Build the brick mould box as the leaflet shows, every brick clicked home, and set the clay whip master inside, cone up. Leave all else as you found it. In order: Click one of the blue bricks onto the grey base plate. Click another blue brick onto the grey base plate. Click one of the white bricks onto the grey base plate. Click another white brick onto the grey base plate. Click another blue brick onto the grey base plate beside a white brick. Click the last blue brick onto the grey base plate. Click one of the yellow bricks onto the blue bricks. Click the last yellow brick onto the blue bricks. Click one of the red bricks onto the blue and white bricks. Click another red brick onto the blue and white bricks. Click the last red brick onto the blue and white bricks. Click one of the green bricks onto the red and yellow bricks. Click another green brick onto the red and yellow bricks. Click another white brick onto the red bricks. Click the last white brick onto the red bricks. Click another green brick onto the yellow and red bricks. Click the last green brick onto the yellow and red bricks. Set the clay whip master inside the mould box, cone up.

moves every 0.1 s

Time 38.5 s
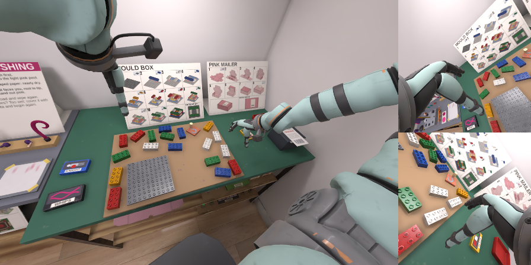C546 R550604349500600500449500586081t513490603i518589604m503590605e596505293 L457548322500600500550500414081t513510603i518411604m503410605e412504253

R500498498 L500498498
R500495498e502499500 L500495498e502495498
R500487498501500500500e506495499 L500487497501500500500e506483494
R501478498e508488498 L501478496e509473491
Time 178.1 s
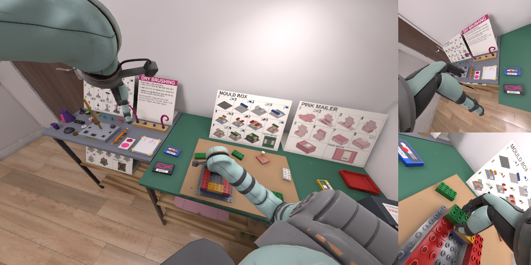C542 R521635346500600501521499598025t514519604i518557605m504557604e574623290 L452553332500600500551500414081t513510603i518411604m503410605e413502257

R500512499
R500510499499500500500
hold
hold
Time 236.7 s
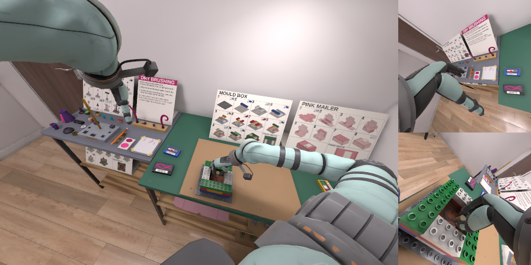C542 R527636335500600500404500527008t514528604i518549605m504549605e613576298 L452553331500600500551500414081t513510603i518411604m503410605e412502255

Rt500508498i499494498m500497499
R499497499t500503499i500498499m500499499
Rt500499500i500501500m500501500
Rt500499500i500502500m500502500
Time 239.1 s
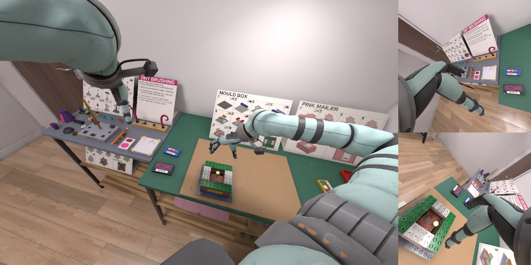C542 R528607340500600500404500527081t513489603i518587605m503590606e614554301 L452553331500600500551500414081t513510603i518411604m503410605e412502255

hold
hold
hold
hold
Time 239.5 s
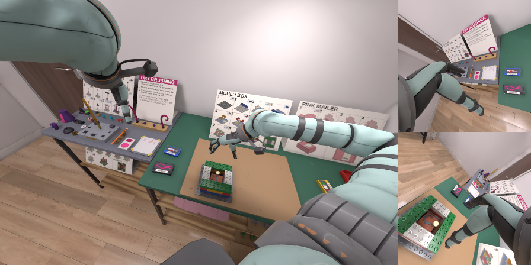C542 R528607340500600500404500527081t513489603i518587605m503590606e614554301 L452553331500600500551500414081t513510603i518411604m503410605e412502255

done
